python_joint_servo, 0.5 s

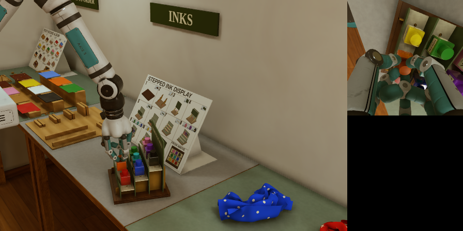R joints 37 31 120 5 24 14, 437 -271 984, 8 -1 -100, 56 -83 6, 25, tips 0 -25 146, 15 -5 148, -12 -17 93, -9 13 148, -16 -5 147. Torso joints 823. Base. Camera -87 -1325 1617, 53 75 -38, 82 -58 0
arm.servo_j([0.646, 0.546, 2.097, 0.094, 0.423, 0.242])
arm.gripper.move(0.025)
arm.move_thumb(0.000, -0.025, 0.146)
arm.move_index(0.015, -0.005, 0.148)
arm.move_middle(-0.012, -0.017, 0.093)
arm.move_ring(-0.009, 0.013, 0.148)
arm.move_little(-0.016, -0.005, 0.147)
torso.move(0.823)
base.move(0.000, 0.000, 0.000)

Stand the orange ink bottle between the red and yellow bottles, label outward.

arm.servo_j([0.647, 0.623, 2.066, 0.124, 0.375, 0.212])
arm.gripper.move(0.010)
arm.move_index(0.005, -0.001, 0.143)
arm.move_ring(-0.004, 0.005, 0.143)
arm.move_little(-0.010, -0.001, 0.144)
